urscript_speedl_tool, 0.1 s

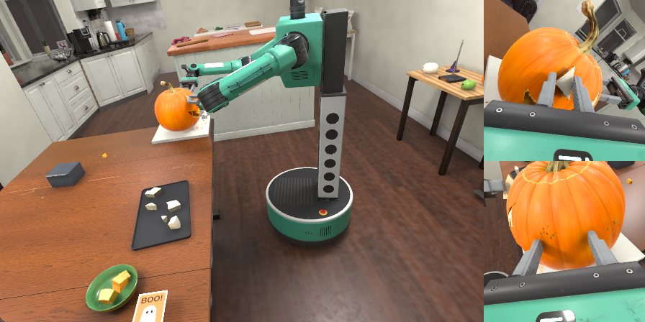R -426 516 1677, -24 42 -88, -96 0 27, 70. L -353 494 1476, -90 6 43, 34 -53 78, 25. Base. Camera 1489, -7 54 84, 99 12 0

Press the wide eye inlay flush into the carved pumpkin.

speedl(in_tool([0.000, 0.000, 0.000, 0.00, 0.00, 0.00]), a=5) # right
rq_move(93) # right
speedl(in_tool([-0.010, -0.001, 0.021, 0.00, 0.00, 0.00]), a=5) # left
rq_move(202) # left
set_base([0.000, 0.000, 0.00])
